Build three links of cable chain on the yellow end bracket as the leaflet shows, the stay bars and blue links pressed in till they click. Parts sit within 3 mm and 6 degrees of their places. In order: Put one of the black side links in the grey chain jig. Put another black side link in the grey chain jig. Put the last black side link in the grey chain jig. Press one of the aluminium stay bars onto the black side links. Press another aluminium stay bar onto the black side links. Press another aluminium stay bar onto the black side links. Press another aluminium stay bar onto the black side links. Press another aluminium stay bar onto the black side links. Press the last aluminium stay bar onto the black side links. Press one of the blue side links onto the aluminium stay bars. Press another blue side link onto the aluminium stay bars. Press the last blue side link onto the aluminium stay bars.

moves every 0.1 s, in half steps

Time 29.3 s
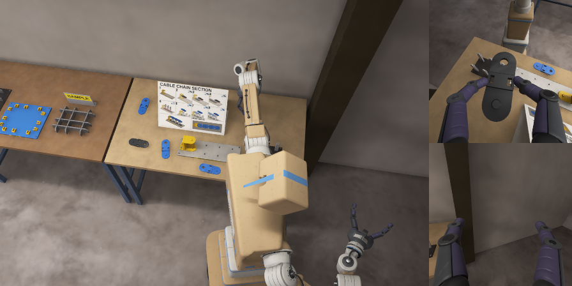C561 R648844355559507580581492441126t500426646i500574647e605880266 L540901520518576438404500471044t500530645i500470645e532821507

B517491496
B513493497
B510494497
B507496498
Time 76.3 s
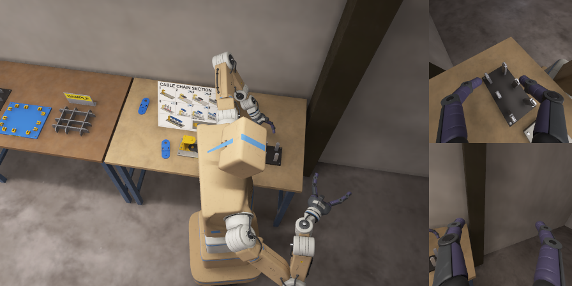C561 R613844388561507579579492440126t500426646i500574647e570880300 L568930499552572454434500425069t500543646i500458647e503832545

L513490498
hold
hold
hold
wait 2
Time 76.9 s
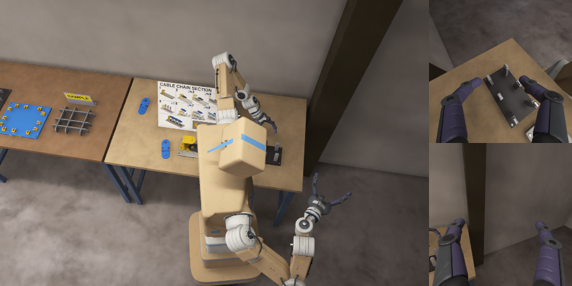C561 R613844388561507579579492440126t500426646i500574647e570880300 L569929499552572454434500425069t500543646i500458647e503832546

B499500504
B496500512
B492501522
B488501533
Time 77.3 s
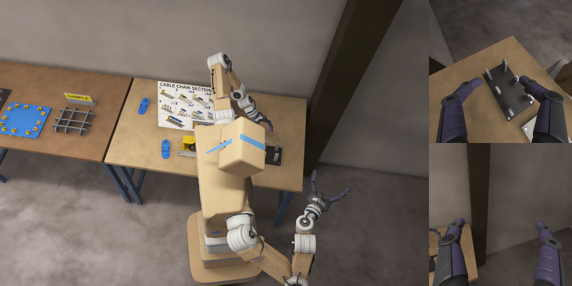C561 R612844393557507582582492444126t500426646i500574647e572880302 L562929502554572457438500422069t500543646i500458647e496832545

B485500542
B482500550
B479501559
B478501565
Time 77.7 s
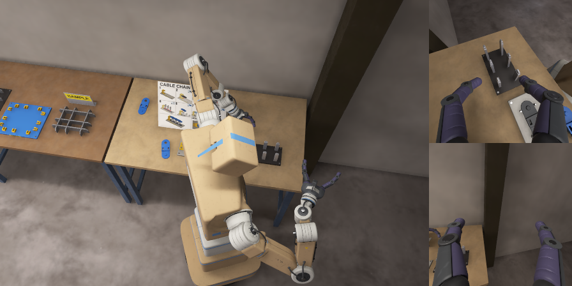C561 R605844407545507589589492455126t500426646i500574647e579880312 L541929508559572464449500414069t500543646i500458647e468832542

B475500571
B473500575
B472500579
B472500579
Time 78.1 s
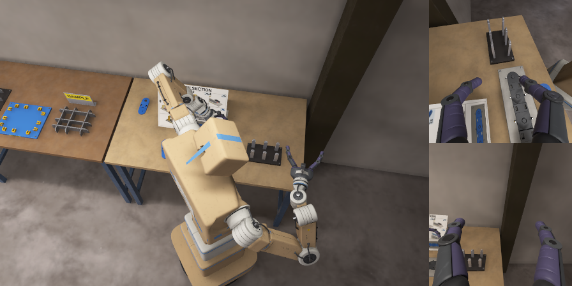C561 R588844430522507597597492479126t500426646i500574647e586880329 L501929512567572480472500404069t500543646i500458647e427832528

B472500580
B472500581
B473501577
B474501573
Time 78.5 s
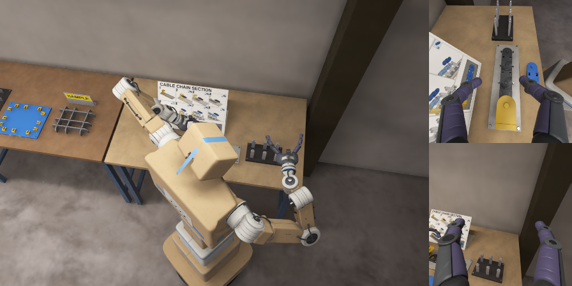C561 R570844446501507600600492500126t500426646i500574647e589880349 L468929507569572495493500400069t500543646i500458647e387832505

B476500568
B479500561
B481500554
B484501545
